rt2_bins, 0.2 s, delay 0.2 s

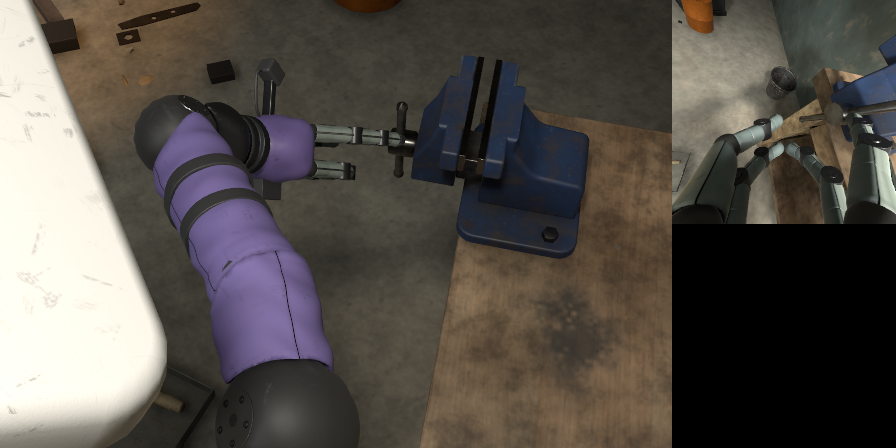R 73 705 900, 47 58 -66, 87 -18 46, 69, tips 18 -8 146, 18 77 146, -18 8 147, -18 -8 147. Camera 219 19 1740, -12 57 -81, 98 22 1

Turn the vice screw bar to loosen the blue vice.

0 127 143 98 128 128 128 57 128 128 128 128 139 119 128 128 128 128 128 128
